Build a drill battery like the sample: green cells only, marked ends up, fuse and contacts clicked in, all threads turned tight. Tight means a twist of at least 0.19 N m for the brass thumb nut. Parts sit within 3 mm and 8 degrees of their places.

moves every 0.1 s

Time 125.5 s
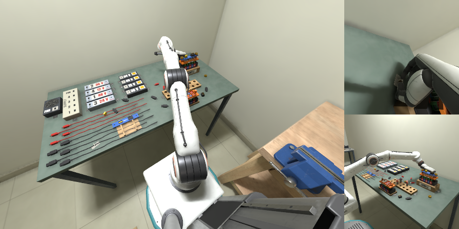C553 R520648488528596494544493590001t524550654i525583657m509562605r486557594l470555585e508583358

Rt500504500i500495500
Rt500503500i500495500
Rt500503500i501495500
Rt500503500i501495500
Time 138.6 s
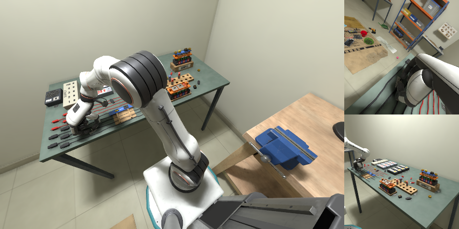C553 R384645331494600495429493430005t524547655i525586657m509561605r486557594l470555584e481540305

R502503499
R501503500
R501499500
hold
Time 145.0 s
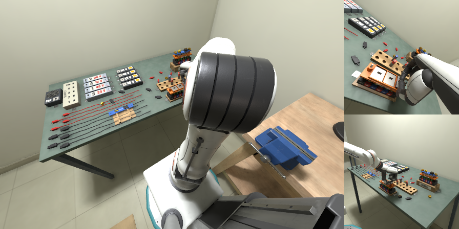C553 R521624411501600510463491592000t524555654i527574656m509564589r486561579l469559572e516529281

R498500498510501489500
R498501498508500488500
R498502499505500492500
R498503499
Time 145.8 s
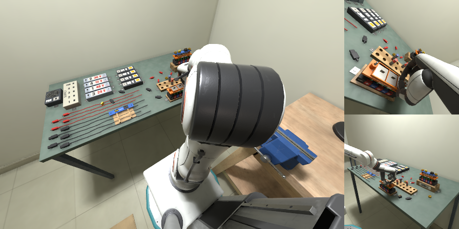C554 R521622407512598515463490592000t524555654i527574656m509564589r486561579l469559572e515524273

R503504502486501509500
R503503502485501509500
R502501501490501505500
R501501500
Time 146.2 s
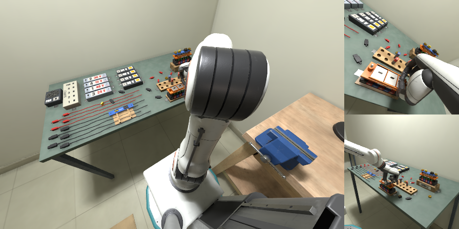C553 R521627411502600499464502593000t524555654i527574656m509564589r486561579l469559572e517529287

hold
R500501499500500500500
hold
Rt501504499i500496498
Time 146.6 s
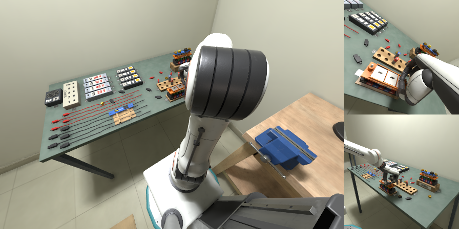C554 R522623407502600498465502594000t524555654i527574656m509564589r486561579l469559572e518525283

R500500499t500501499i500499499
Rt500499500i500501500
R500499500t500499500i500501500
Rt500498500i500502500
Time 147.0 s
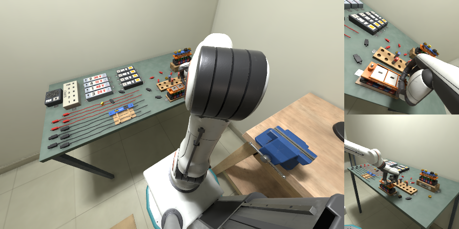C554 R522623407502600498465502594000t524554654i527575656m509564589r486561579l469559572e518525283

R499498500t500498500i500503500
Rt500494500i499508500m500499503r500499502l500499502
R500498500t500494500i499509500m500499508
R500497499t500497500m500497510r500497508l500499506
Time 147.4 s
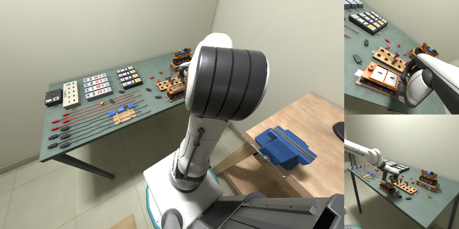C554 R522623407502600498465502594004t524548654i526582655m509563595r486560582l469558574e517525283

R500491499i499504501m500499510r500498505l502496506
R500483500m499500508r500496506l501498508
R500480500r500497505l501499506
R500481500
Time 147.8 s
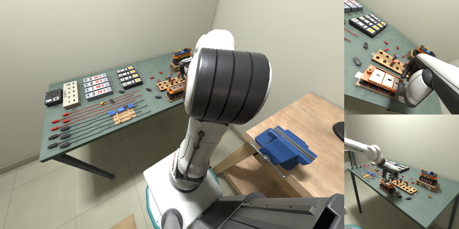C554 R522616407502600499465502594005t524548654i525586657m509562604r486555590l470555583e517525281

R500488500m500500501r500500503l501500502
Rm500500501r500501502
R500500499l500500501
Rr500501502
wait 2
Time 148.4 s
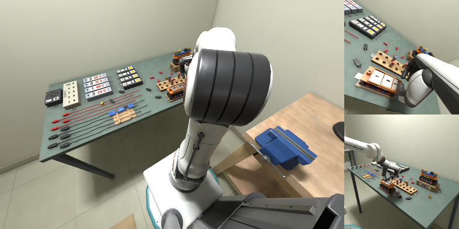C554 R522614407502600498465502594005t524548654i525586657m509562605r486556593l470555585e517525280

R496493498t500494501i499505500
R490487496t499488501i498511500
R478490490t499486502i498512500
R467498485501499500500t500491501
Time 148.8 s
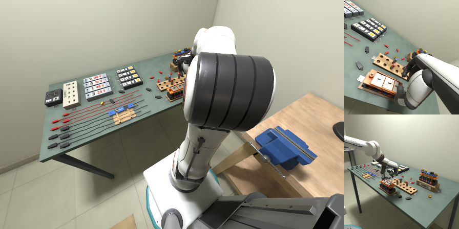C554 R517611405502600498465502594021t523537655i524596657m509562605r486557594l470555585e516524277

R458505482501498500500t500496499
R455508481
R454510480500498501500t500500499
R454511480
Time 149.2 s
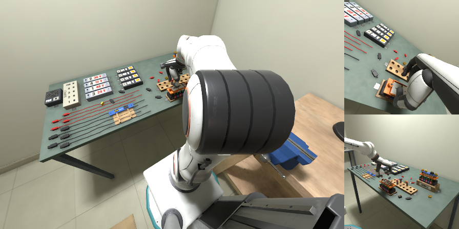C554 R501613398503600499463501593026t523534655i523599657m509562605r486557594l470555585e516525269

R454512480501499502500
R454512480501498502500
R454511480501498501500
R455511480
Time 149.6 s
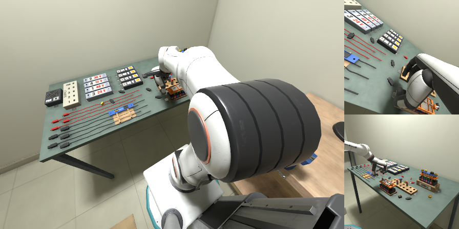C554 R478619389502600501461500592026t523534655i523599657m509562605r486557594l470555585e518525264

R454511480501499502500
R454512480501498502500
R454512480
R454512480500498502500
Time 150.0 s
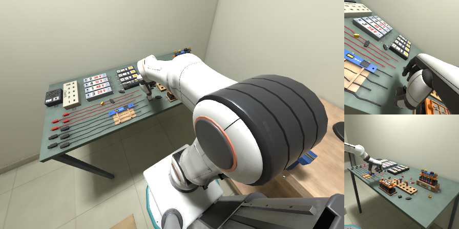C554 R458624380501600502459498591026t523534655i523599657m509562605r486557594l470555585e521525265

R454512481
R454512480500498502500
R453512480
R454512481501499502500
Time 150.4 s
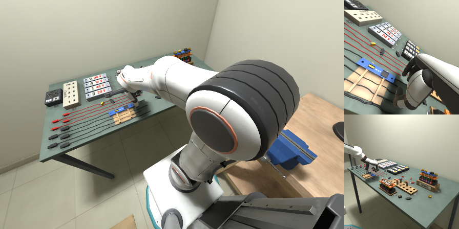C554 R438630372500600503457497590026t523534655i523599657m509562605r486557594l470555585e519524272

R457513482
R462514483500499501500
R472514488
R483512492
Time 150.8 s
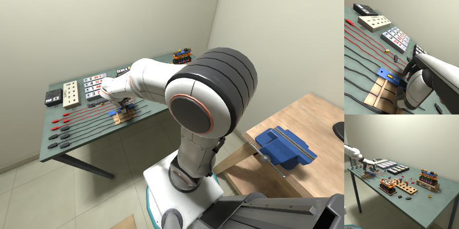C554 R421636365500600504456496590026t523534655i523599657m509562605r486557594l470555585e512525278

R494507497
R499502499
hold
hold
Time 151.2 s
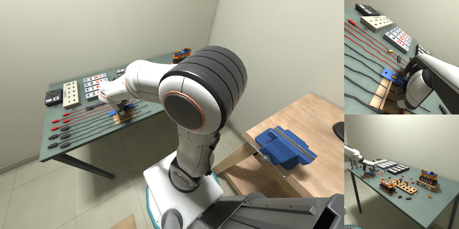C554 R419638364500600504456496590026t523534655i523599657m509562605r486557594l470555585e510525279

hold
hold
R502499501
hold
R502499500
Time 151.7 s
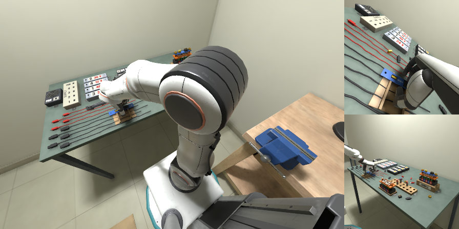C554 R419638364499600504456496590026t523534655i523599657m509562605r486557594l470555585e510525279

hold
hold
hold
R500500501
R500502502
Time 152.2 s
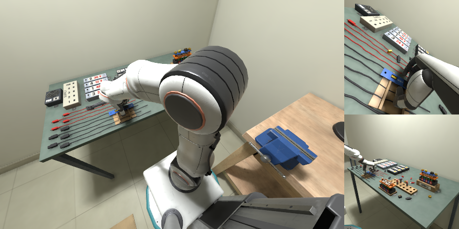C554 R419638365499600504456496590026t523534655i523599657m509562605r486557594l470555585e510525279

R499503503
R500504503
R500504501
R501504500
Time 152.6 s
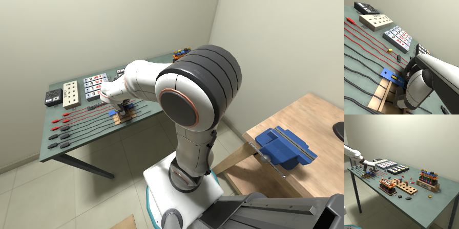C554 R419640366499600504456497590026t523534655i523599657m509562605r486557594l470555585e509525281

R501504500
R501505500
R501505499
R501504499
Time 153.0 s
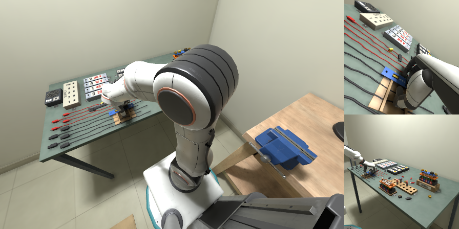C554 R419642365499600504456496590025t523534654i523599657m509562605r486557594l470555585e508525281

R501499500
hold
hold
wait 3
Rt501504501i501496500
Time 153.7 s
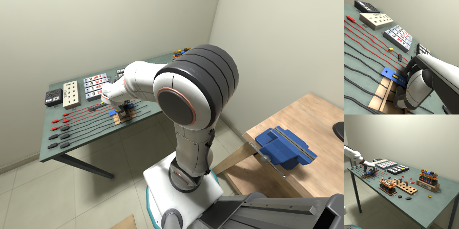C554 R419642366499600504456496590025t523534654i523599657m509562605r486557594l470555585e508525281

Rt501506500i501495500
Ri501495500
Ri500495500
Rt500502500i500495500
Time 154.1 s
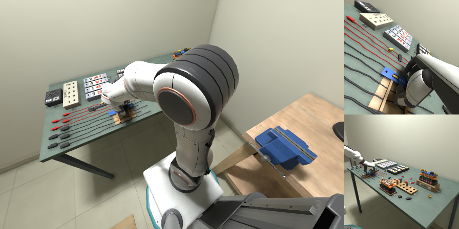C554 R419642366499600504456496590017t524540654i524594657m509562605r486557594l470555585e508525281

Ri500500499
Rt500502500
Rt500499500i500497499
Rt500501499i501494499m500500497r499501497l501500497
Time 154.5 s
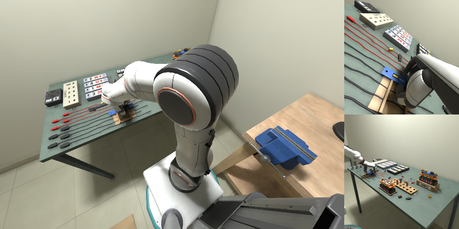C554 R419642366499600504456496590015t524541654i524593656m509562605r486557594l470555585e508525281

Rt500502498i501493498m500500495r500500496l501501496
Rt501504498r500500496
R501498500t501506499i501495499m500500495r500500496l501501496
R501494500m500500496r500500496
